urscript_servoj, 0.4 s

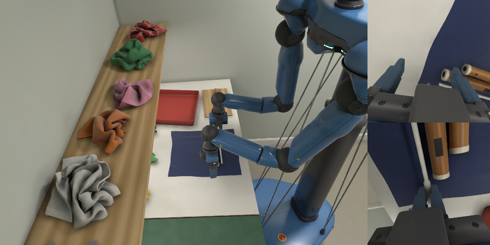R joints 12 -11 114 0 -103 -92, 359 -274 801, 0 0 -100, 99 -16 0, 12. L joints -32 15 90 0 -105 32, 461 -18 834, 0 0 -100, 0 -100 0, 94. Torso joints 689. Base. Camera 630 750 1855, -6 -73 -68, -98 16 -8
servoj([0.2045, -0.1919, 1.9868, 0.0000, -1.7959, -1.6118]) # right
rq_move(221) # right
servoj([-0.5501, 0.2635, 1.5655, -0.0001, -1.8290, 0.5501]) # left
rq_move(0) # left
set_torso([0.689])
set_base([0.000, 0.000, 0.0000])

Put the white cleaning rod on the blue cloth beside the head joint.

servoj([0.1983, -0.1924, 1.9418, 0.0004, -1.7500, -1.6055]) # right
rq_move(231) # right
servoj([-0.5500, 0.2634, 1.5643, 0.0000, -1.8279, 0.5500]) # left
